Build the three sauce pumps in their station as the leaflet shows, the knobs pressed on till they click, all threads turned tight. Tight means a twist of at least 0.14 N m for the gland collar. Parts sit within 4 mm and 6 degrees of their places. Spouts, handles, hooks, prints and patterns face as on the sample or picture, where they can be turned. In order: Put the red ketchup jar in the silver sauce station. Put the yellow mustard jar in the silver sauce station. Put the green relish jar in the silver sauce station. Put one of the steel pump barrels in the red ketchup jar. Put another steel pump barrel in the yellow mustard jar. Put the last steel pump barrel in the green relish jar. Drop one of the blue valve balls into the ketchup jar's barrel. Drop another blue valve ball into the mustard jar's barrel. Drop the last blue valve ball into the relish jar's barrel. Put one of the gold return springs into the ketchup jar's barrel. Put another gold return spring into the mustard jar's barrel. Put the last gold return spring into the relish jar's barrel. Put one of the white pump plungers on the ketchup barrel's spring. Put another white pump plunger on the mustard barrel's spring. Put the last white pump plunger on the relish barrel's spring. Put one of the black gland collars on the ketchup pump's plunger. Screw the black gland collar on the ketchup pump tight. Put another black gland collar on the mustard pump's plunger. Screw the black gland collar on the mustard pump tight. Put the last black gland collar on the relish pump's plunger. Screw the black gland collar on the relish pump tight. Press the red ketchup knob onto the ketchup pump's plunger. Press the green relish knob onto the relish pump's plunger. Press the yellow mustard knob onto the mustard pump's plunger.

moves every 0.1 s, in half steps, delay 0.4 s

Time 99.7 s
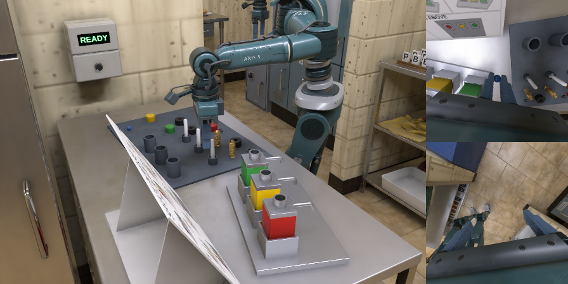C528 R555604732500600500537500593110e629542745 L496618465498600501484499599014e567559488

L574486418e513494501
L573490422e506498502
L558496437
L542502456
L521504476
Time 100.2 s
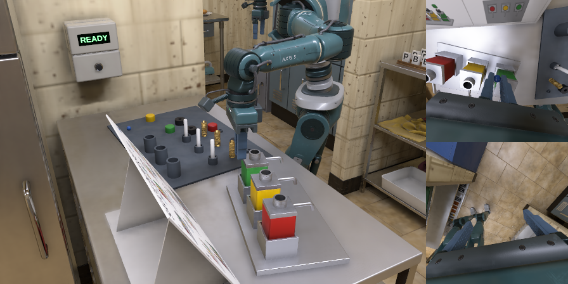C528 R555604732500600500537500593110e630542745 L517614442498600501484499599014e576559489

L506502491498502499500
hold
hold
L499506502
L498512504
